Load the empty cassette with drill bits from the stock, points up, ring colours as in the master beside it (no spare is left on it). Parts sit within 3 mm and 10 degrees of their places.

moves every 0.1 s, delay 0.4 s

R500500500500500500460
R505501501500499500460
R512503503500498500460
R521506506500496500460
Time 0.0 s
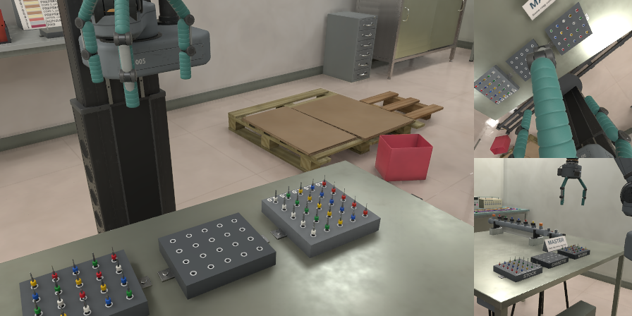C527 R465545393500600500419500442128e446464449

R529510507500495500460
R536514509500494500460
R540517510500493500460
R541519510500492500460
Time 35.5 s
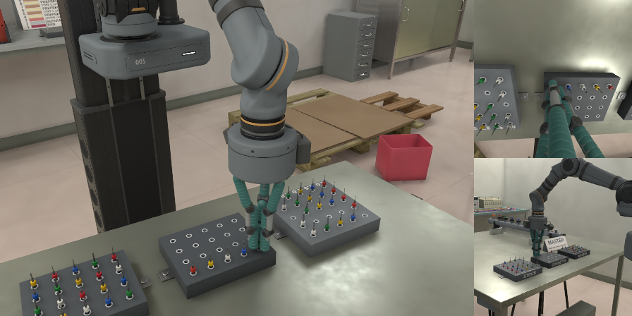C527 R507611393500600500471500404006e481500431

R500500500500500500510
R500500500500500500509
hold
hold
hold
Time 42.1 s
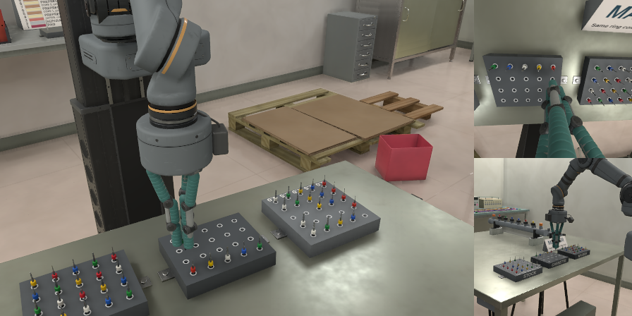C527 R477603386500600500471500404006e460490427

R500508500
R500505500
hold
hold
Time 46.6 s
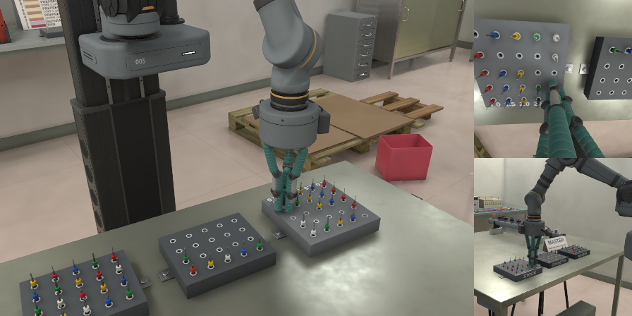C527 R520612422500600500471500404007e492491446

R501494500
R500487500
R500479500
R498474500
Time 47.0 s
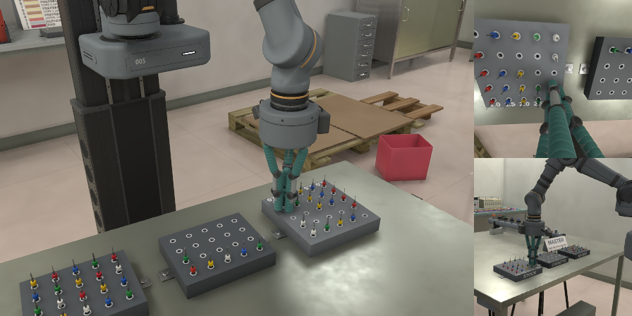C527 R520612422500600500471500404006e492491446

R492475494
R484481486
R474488477
R467494470
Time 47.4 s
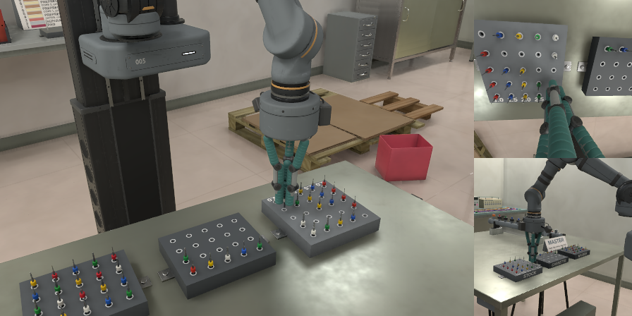C527 R520606422500600500471500404006e491488447

R464498468
R463500467
R463500467
R464501468
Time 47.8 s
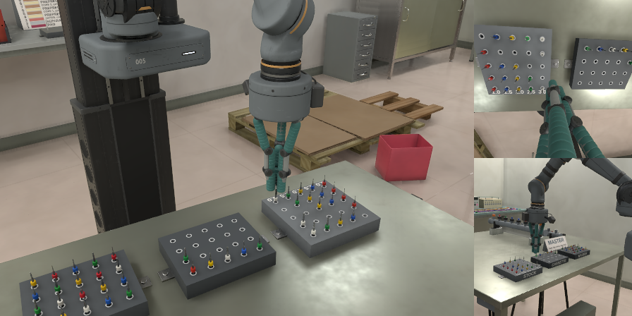C527 R514598416500600500471500404006e483482446

R466504469
R471508473
R479512481
R486515488
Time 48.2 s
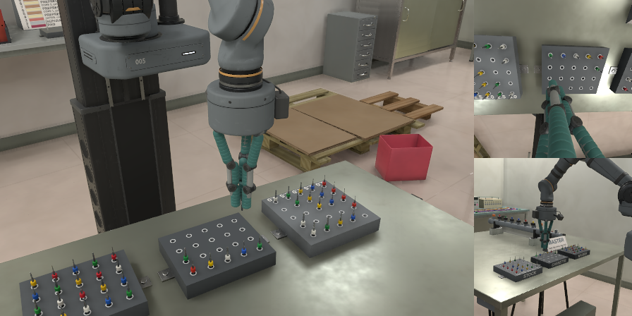C527 R498597402500600500471500404006e472483438

R494511494
hold
hold
hold
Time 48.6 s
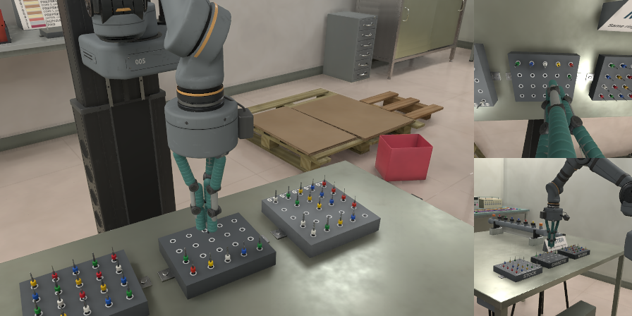C527 R485600391500600501471501404006e465488430

hold
R500510500
R500519500
R500520500
